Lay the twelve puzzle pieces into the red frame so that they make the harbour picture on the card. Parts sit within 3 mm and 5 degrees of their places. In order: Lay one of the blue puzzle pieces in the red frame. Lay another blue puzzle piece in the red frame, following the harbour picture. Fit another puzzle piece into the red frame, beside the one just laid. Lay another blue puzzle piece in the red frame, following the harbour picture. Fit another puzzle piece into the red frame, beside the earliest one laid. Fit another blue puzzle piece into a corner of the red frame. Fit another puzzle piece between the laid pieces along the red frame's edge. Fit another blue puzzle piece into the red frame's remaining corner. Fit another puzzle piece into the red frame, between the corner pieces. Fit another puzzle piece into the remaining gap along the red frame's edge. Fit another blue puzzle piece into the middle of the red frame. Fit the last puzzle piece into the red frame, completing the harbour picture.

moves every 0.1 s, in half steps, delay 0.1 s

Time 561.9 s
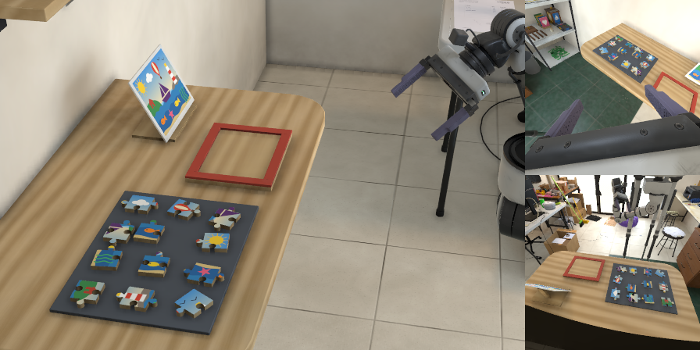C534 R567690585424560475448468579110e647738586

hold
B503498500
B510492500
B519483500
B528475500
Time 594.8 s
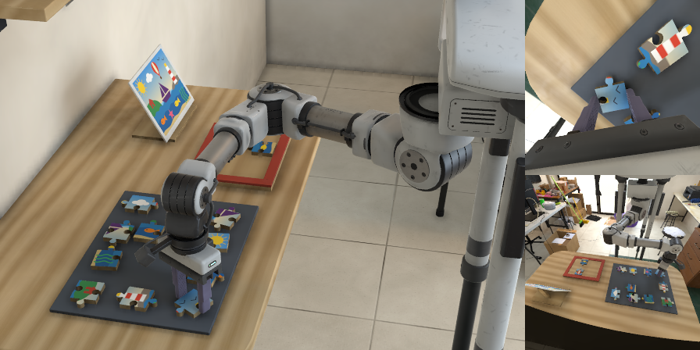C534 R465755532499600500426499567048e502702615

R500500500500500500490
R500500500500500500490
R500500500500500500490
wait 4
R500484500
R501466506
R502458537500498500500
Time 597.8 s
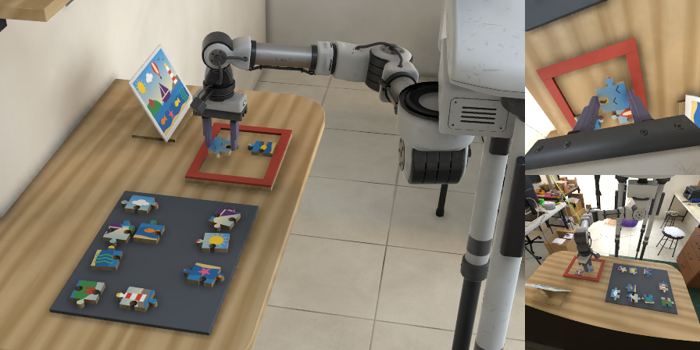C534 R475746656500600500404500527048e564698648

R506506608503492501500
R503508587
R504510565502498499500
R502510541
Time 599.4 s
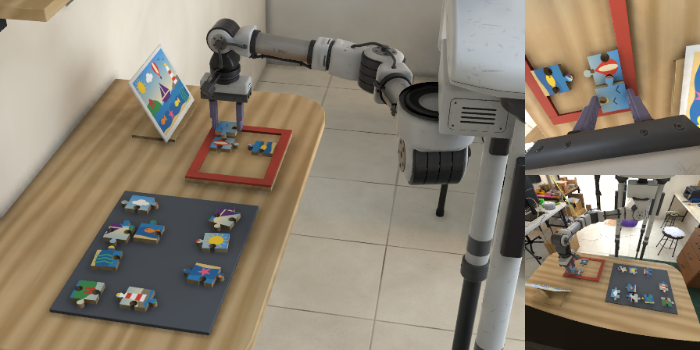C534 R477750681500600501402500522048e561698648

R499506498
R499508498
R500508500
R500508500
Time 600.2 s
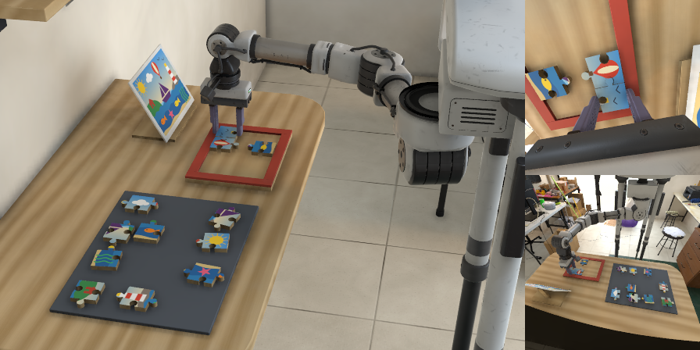C534 R477754681501600500403501523048e560700647

R500502500
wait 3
R500502500500500500510
R500502500500500500507
hold
hold
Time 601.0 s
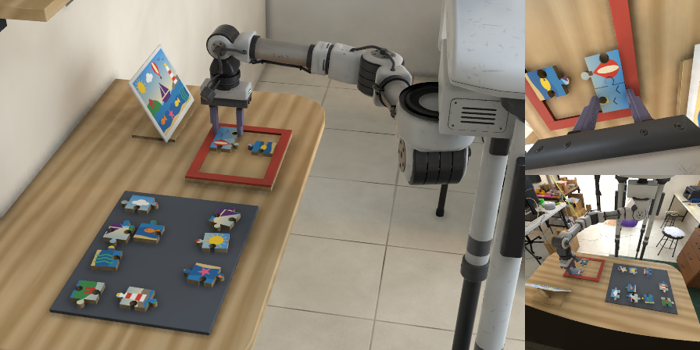C534 R477754681501600500403501523053e560700647

R500490500
R499474498
R490464478
R475468443
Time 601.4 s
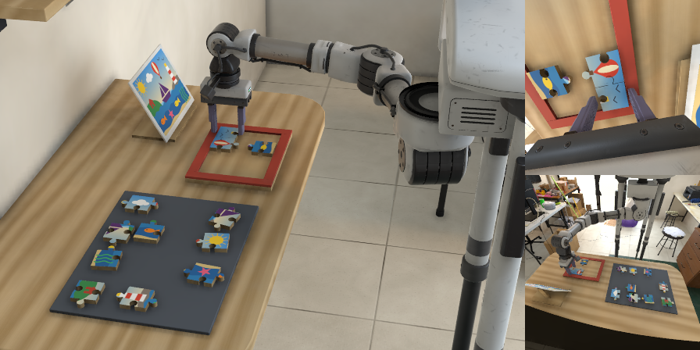C534 R477752681501600500403501523055e560699647

R461476412500500500504
R454486393
R451494386e469506495
R450500384498498501500e463508493
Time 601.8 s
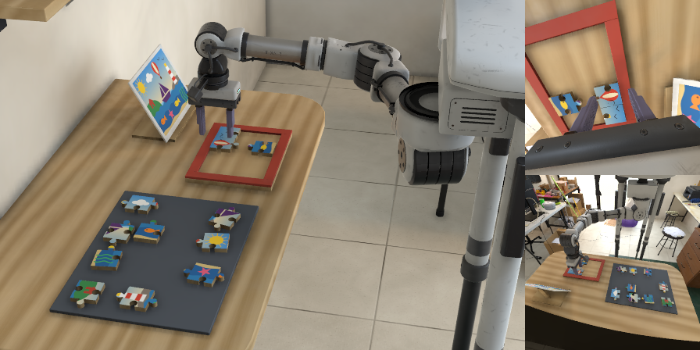C534 R469746665501600500403501523058e558697647

R449500382e456510490
R452500383
R452500383500498500500
R451500386
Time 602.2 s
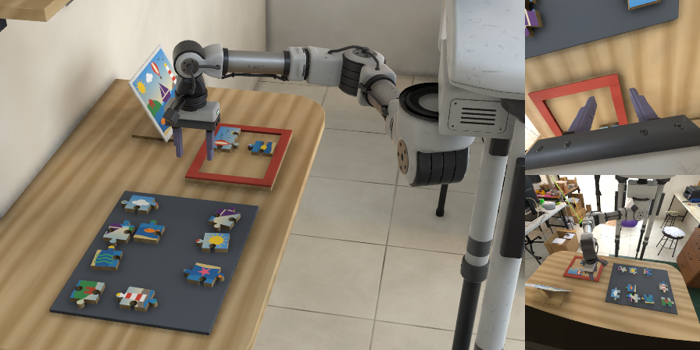C534 R459746640500600500402500522059e549698645

R450500384
R452500383499498498500
R452500383
R450500384
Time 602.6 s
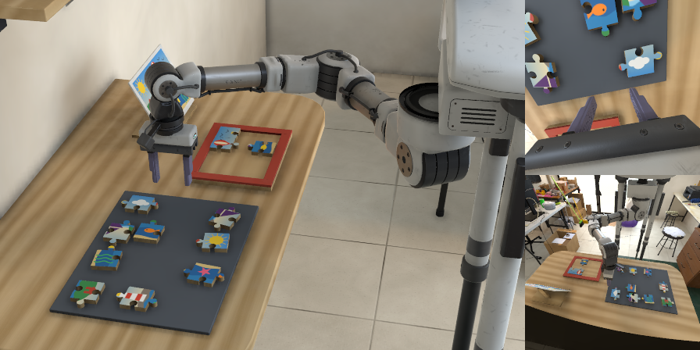C534 R448746615501600500402501521059e534697640

R450500384498498501500e422506453
R451500386
R451502386
R451502386
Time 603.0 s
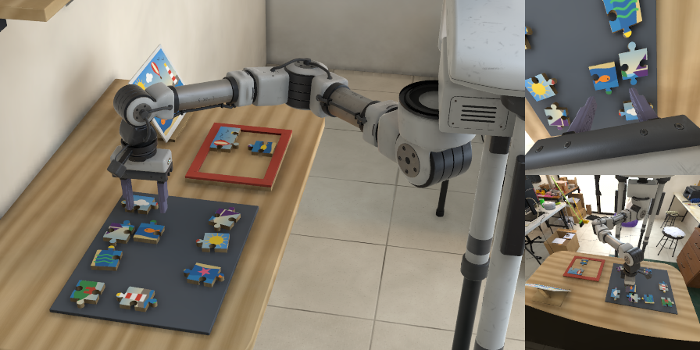C534 R437746590501600500402501519059e518698630

R450500384501498502500
R450500384
R451500386500498500500
R454502393
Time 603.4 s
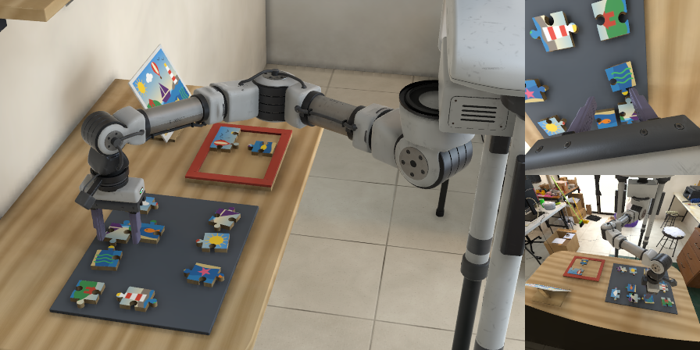C534 R427747566500600500402500519059e502696615

R461502408e453506423
R471504430e467508440
R479506450
R486504469
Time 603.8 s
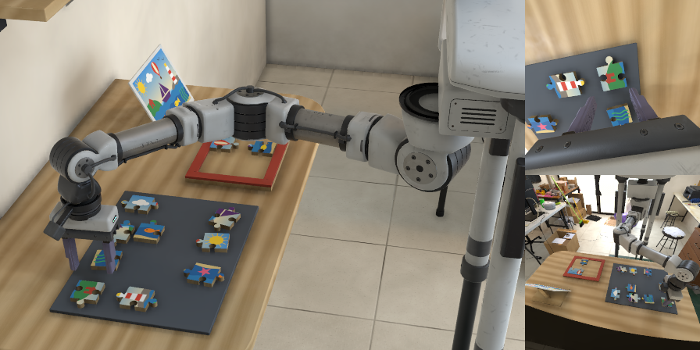C534 R418747546501600500402501518059e491697598

R491508482
R497510493
R499508498
hold
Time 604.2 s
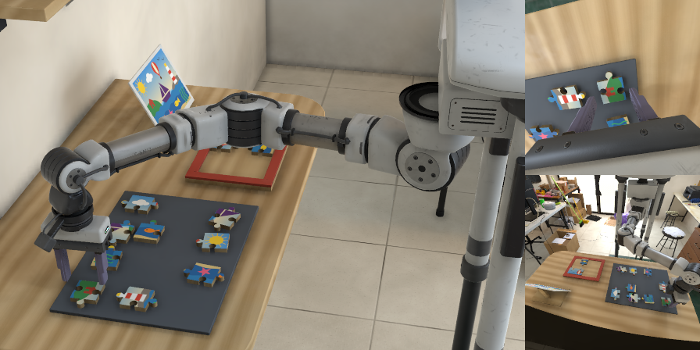C534 R416749541500600500402500518059e489697594

hold
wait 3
R502510499
R502522499501500502500
R502526499
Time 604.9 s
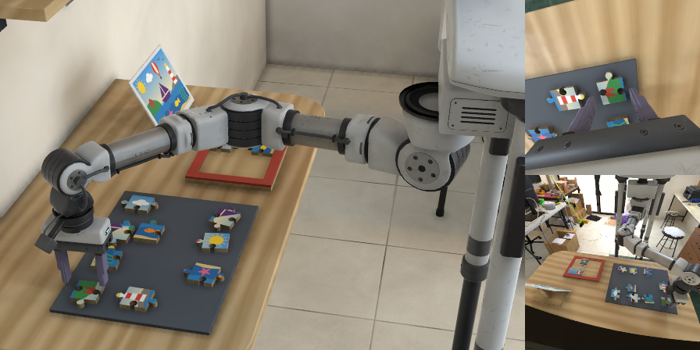C534 R416750541500600500402500518059e490697594

R500522500
R500516500
R500512500
hold
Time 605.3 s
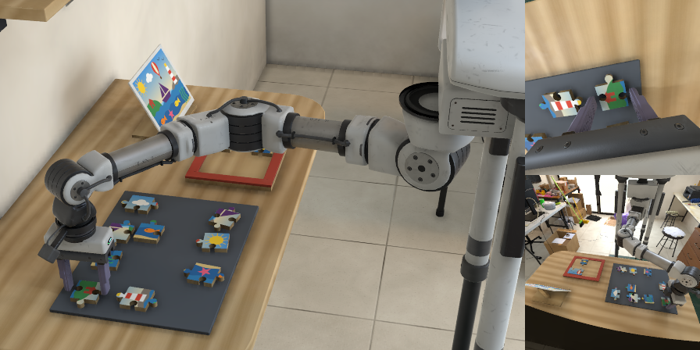C534 R416754541499600501402499518059e490700595

hold
R500500500500500500460
R500500500500500500460
R500500500500500500460
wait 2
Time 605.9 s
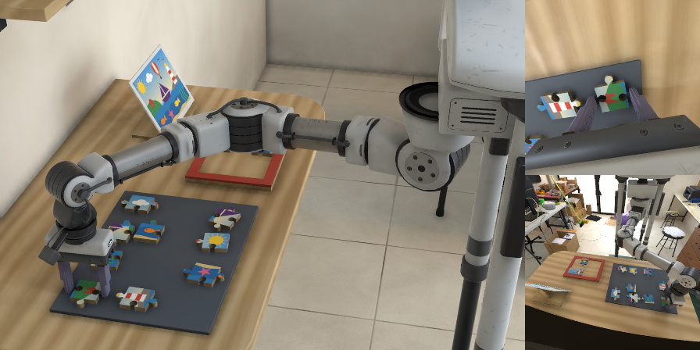C534 R416755541499600501402499518058e490700595

R500500500500500500490
R500500500500500500490
R500500500500500500490
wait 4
R500484500
R503466505
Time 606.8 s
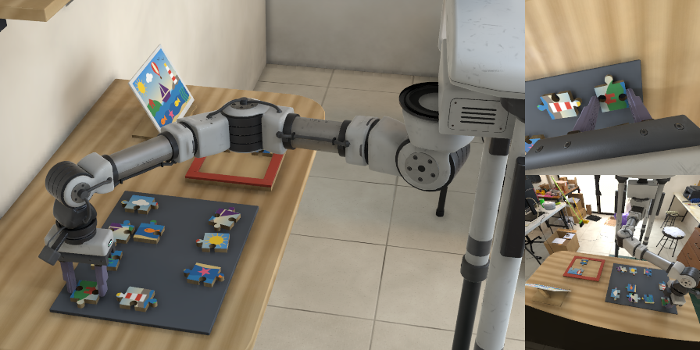C534 R416755541499600501402499518048e490700595

R518456529500506500500
R536460558500516500500
R549472581499540498500
R557486588499566498500
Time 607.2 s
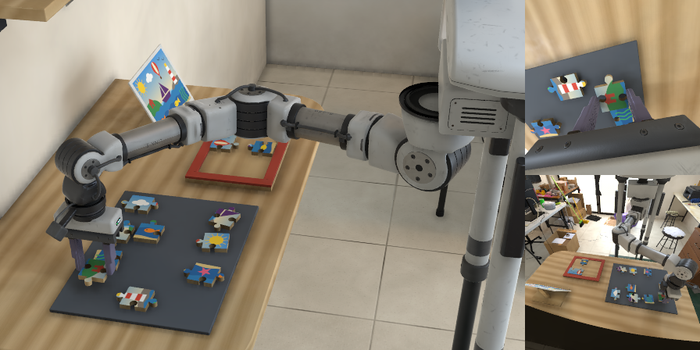C534 R422747549499600501404499527048e493696601

R557496588499582498500
R553498584499586498500
R551500580501588497500e558510563
R550500578501588497500e560514558
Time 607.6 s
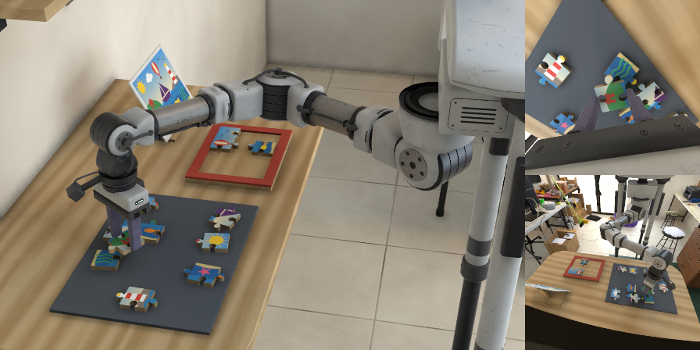C534 R433745568499600500435499576048e505697619

R550500578499588498500
R549500581499588498500
R549502581501588497500
R549500581502588499500
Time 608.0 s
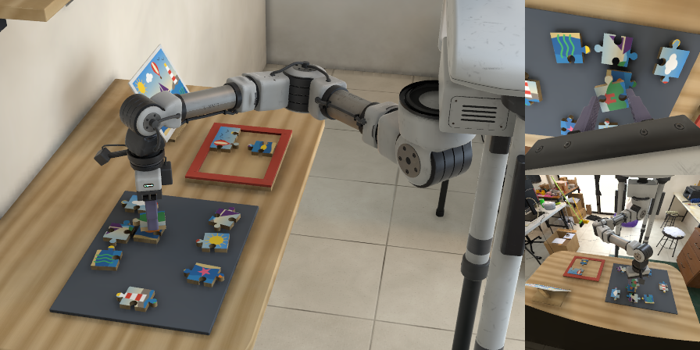C534 R444746585500600500495500600048e519699631

R551500580502588499500
R551500580500588500500
R548500579499588498500
R548500579499590498500e568512528
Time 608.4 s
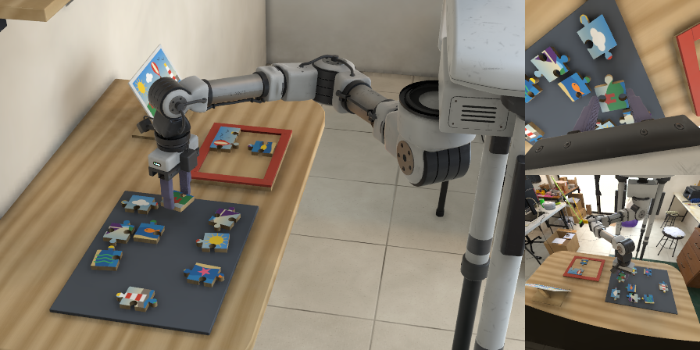C534 R455746602499600501556500583048e534700640

R551500580499590498500e571512524
R551500580501588497500e575478524
R551500580502588499500e574466521
R551502580502586499500
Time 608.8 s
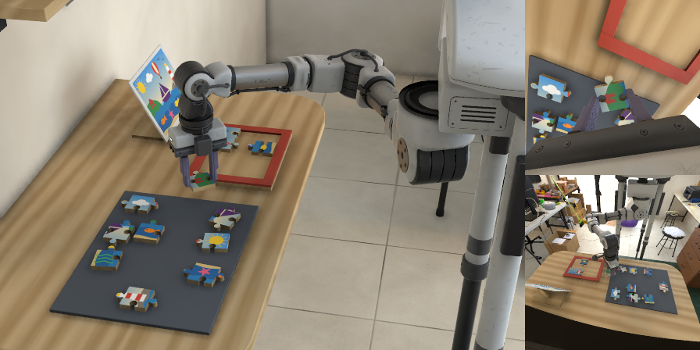C534 R466746619500600501595499531048e550700645

R550504583499574498500
R550504583499558498500
R543506568500536500500
R533508551500516500500
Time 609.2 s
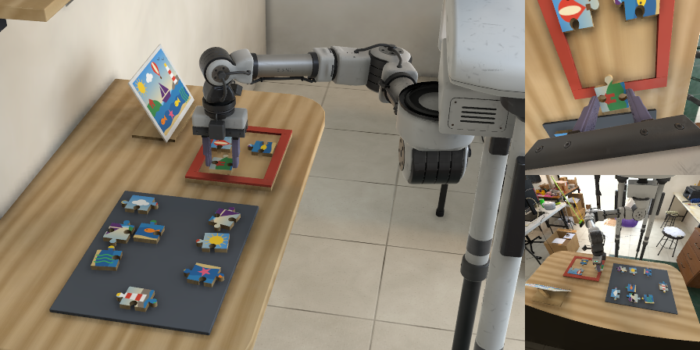C534 R477747636501600500598499481048e564698648

R520512533
R511512519
R504512509502500499500
R501510502
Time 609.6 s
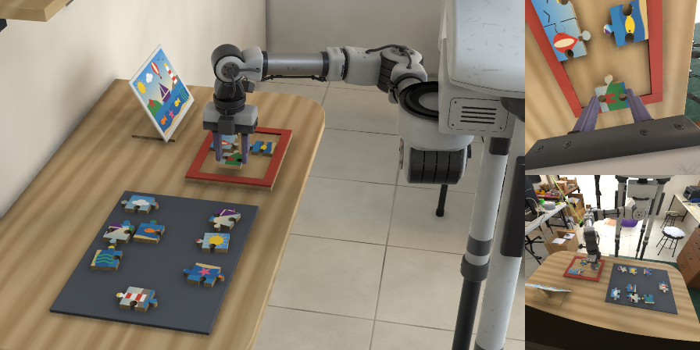C534 R481749643501600500598499478048e570699648

R499506498
hold
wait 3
R500508500501500502500
R500514500
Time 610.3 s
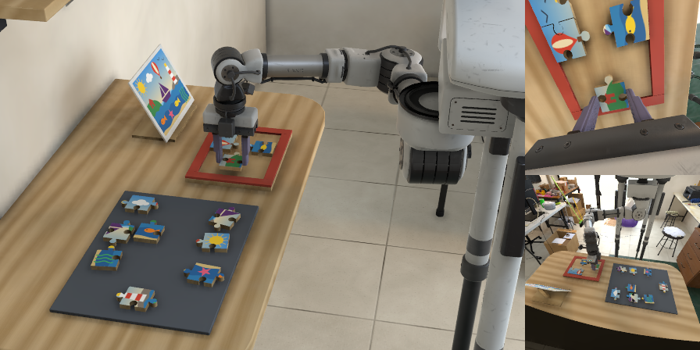C534 R481750643501600501597499478048e570699648

R501514502
R500510500502500499500
R500508500
R500506500
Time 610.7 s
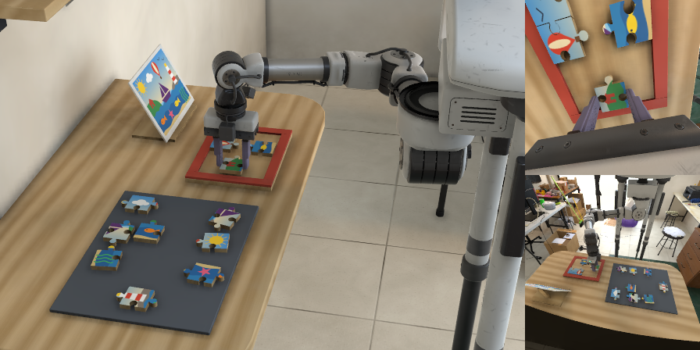C534 R481753643500600502597500478048e571701648

R500508500
R499508498
hold
hold
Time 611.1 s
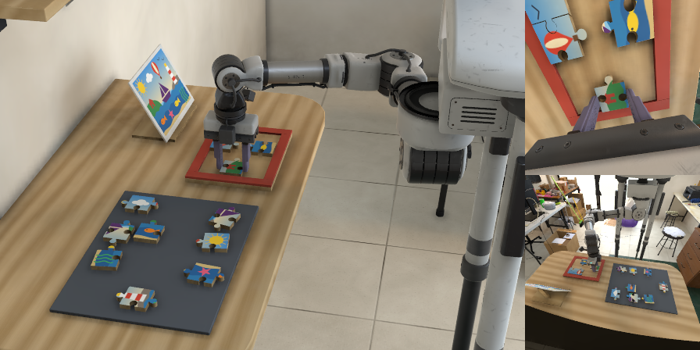C534 R481754643501600502597500478048e571701648

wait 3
R500500500500500500510
R500500500500500500507
hold
hold
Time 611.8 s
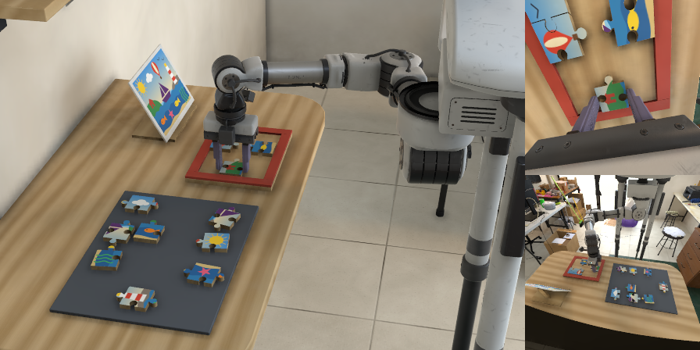C534 R481755643501600502598500478057e571701648

R500492500
R499476498
R487466482
R464468453
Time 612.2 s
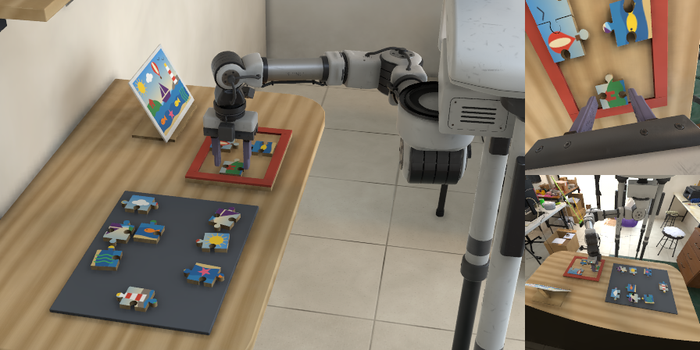C534 R480751642501600502597500478055e570700648

R443478425500498500504
R431488409500496500500
R425494402497494499500
R425498401497494499500
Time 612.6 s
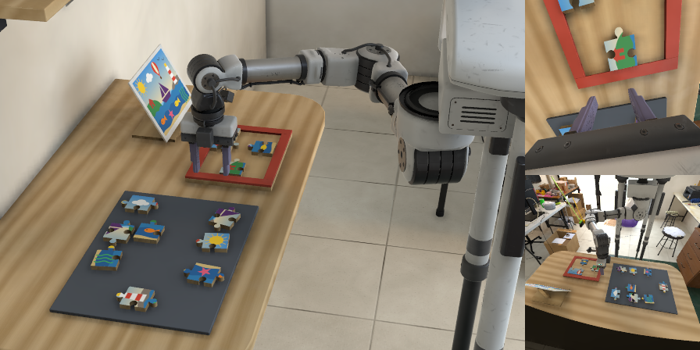C534 R468747626500600502598500480056e558697647

R425500401498494501500
R425500402e403506464
R425500402500496500500
R425500401500494500500
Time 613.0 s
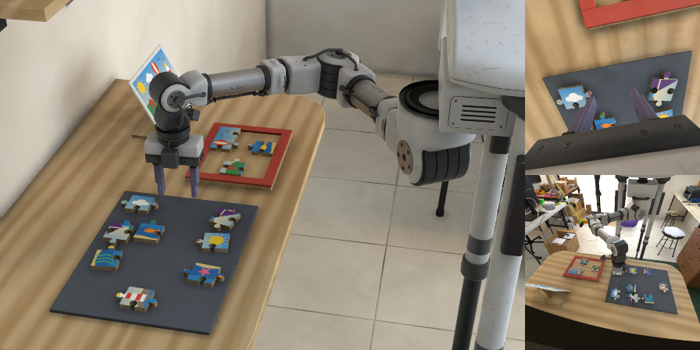C534 R451747605501600501599499483059e537697641

R425500401498494501500
R425500401498494501500
R428500403499494503500
R432502408
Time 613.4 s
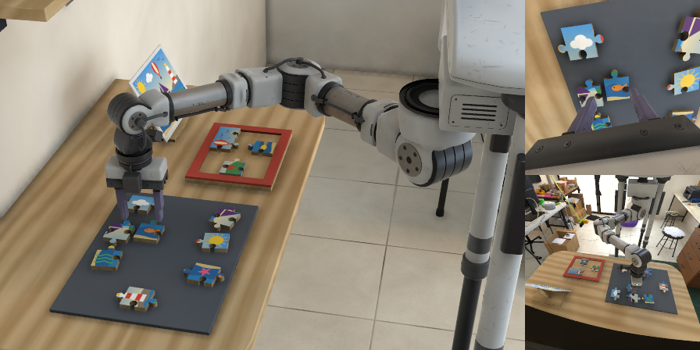C534 R435747583501600500599499488059e516696629

R442502423500498500500
R454504440500498500500
R468504460
R479506474
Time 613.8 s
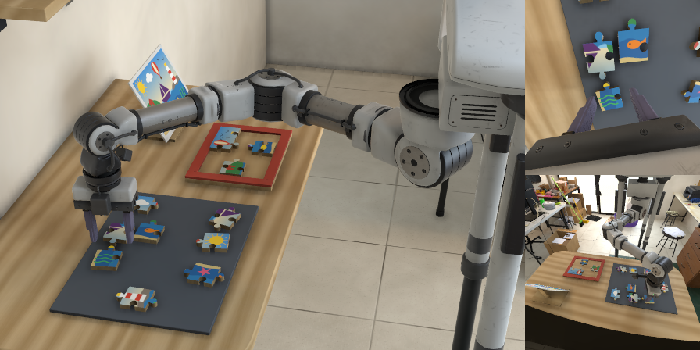C534 R424747568501600500599499490059e502695615

R489506485
R495508494
R499508498
hold
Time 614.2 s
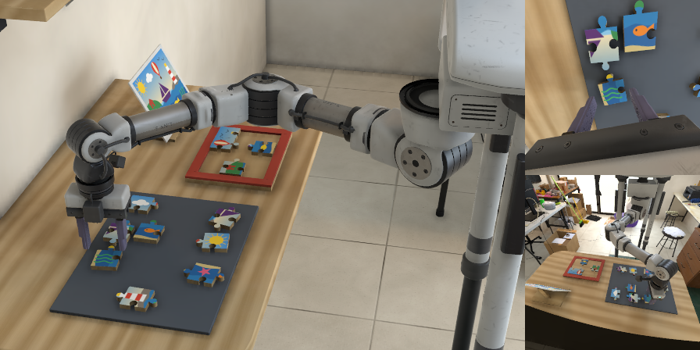C534 R421749565500600500599500490059e499695611

hold
hold
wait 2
R500510500e500514500
R500520500503500501500
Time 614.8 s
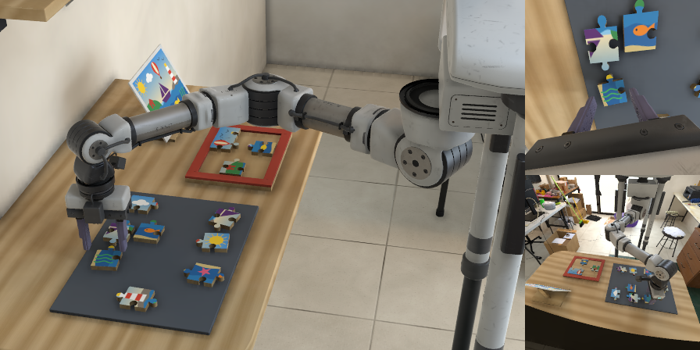C534 R422749565500600500599500490059e500696612

R500526500
R500520500
R500518500
R498512501
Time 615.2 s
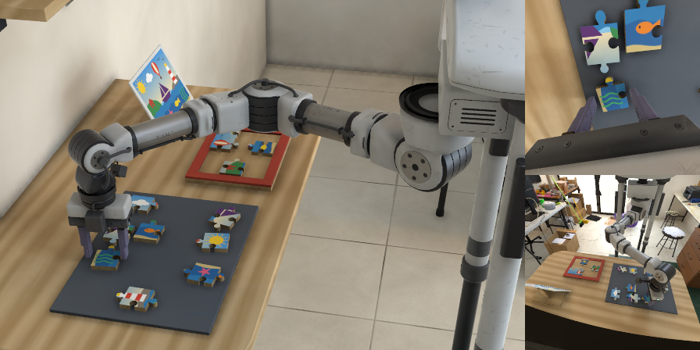C534 R422754565500600501599501490059e500699611

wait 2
R500500500500500500460
R500500500500500500460
R500500500500500500460
hold
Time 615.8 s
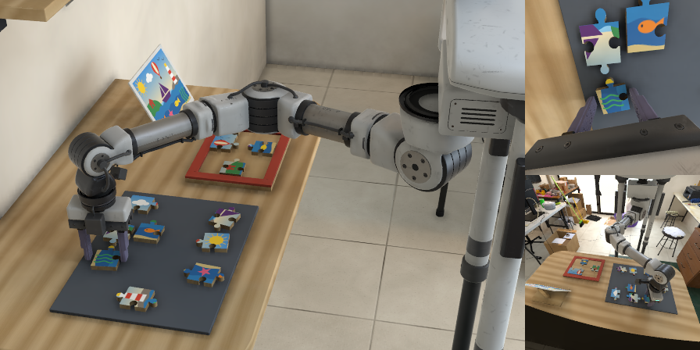C534 R421755566500600501599501490059e500699611

hold
R500500500500500500460
R500500500500500500490
R500500500500500500490
R500500500500500500490
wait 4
R500484500
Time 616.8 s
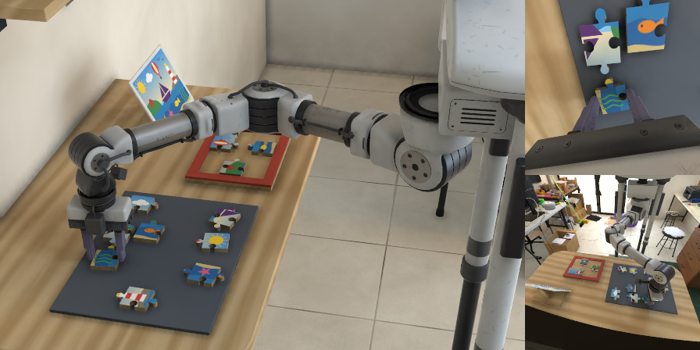C534 R421755566500600501599501490048e500699611

R504466505
R520456528500496500500
R539460555500488500500
R557472579500468500500
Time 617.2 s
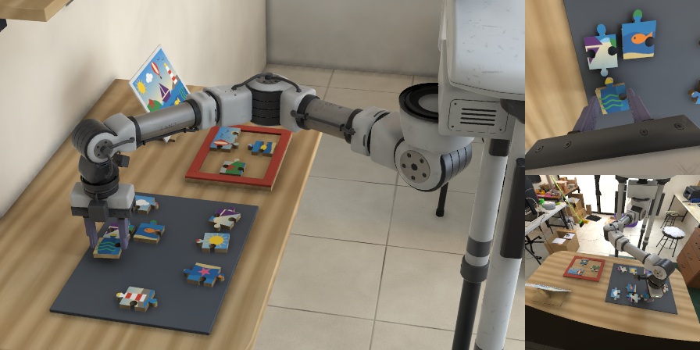C534 R424748569499600502600501492048e501696614

R565484591500444500500
R567494595498426501500
R566500593498418501500
R567502590500414500500
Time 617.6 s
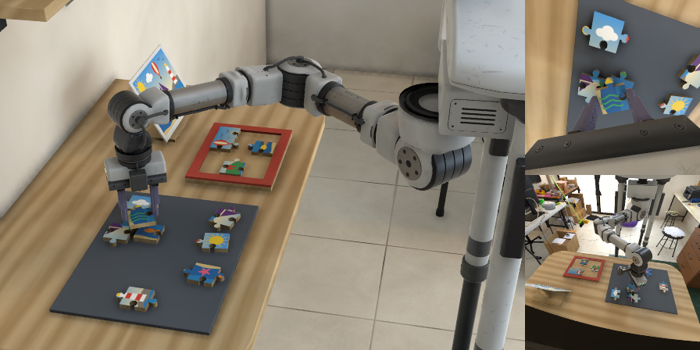C534 R438745588498600500594501534048e516695629

R566500588500412500500
R564500589500412500500
R564500589500412500500e581506537
R564500589500412500500e579506531
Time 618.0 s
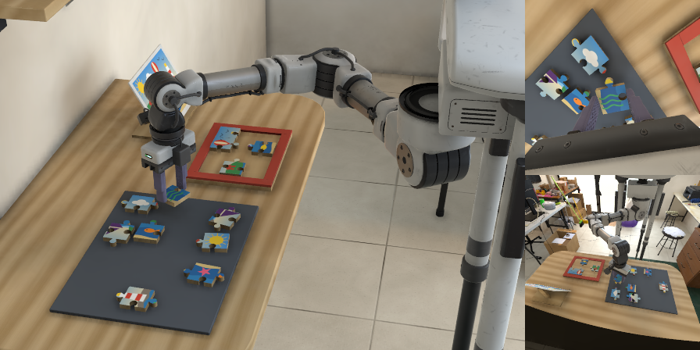C534 R452746608499600500555501584048e535696640

R565498591502412499500
R565498591502412499500
R565498591500412500500
R564502589500412500500
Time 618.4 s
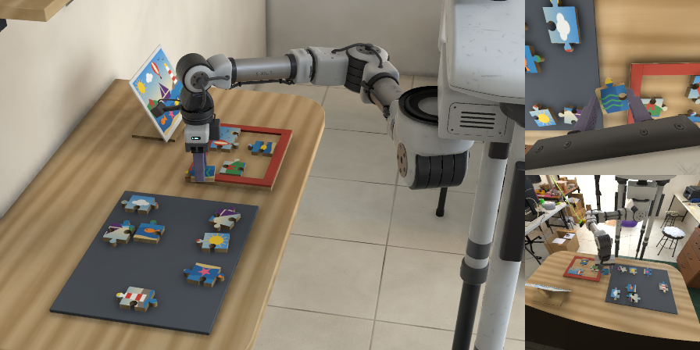C534 R466745627500600500493500600048e552696646

R564500589502412499500
R563500592502412499500
R563500592503412501500
R565500591503412501500
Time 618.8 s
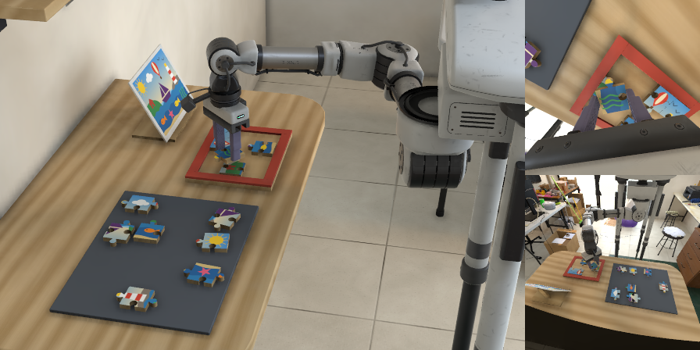C534 R480745646501600500435501576048e568696648

R565500591503416501500
R562502590502432499500
R559506583500450500500
R547508566500472500500
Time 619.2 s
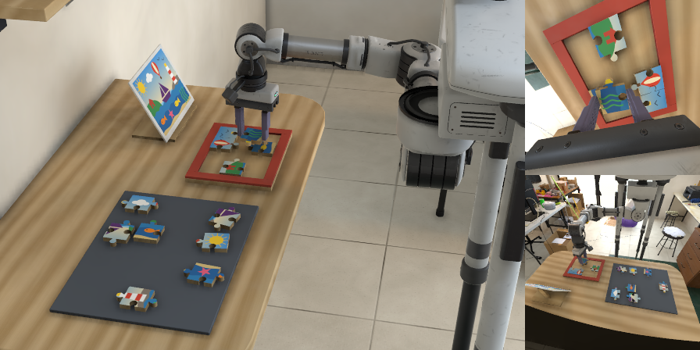C534 R494746666501600501405500531048e581696648

R534510548502488499500
R521510530502496499500
R513512518
R506512508
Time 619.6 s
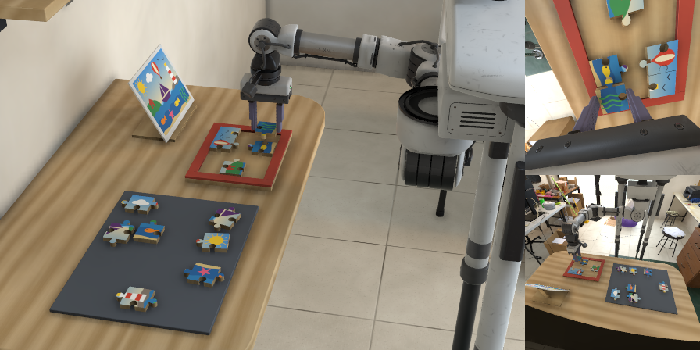C534 R500748675501600501402500522048e586697647

R501510502
R500506500
hold
hold
